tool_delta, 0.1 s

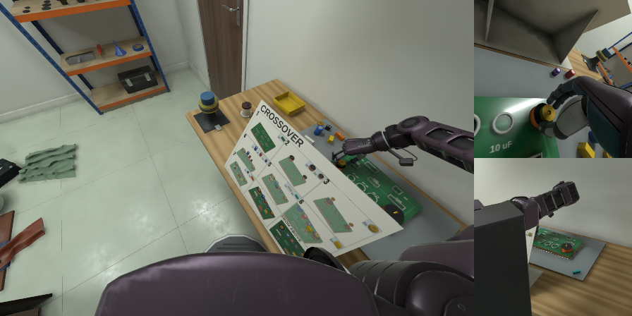R 391 506 306, 0 100 0, -98 0 20, 31, tips 13 17 104, 20 61 106, 5 61 105, -8 34 55, -18 33 50. Base. Camera 571, 0 84 54, 100 0 0

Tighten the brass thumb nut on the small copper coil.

R501500501500500485499t500500500i500500500m500499500l500500500 B500500500
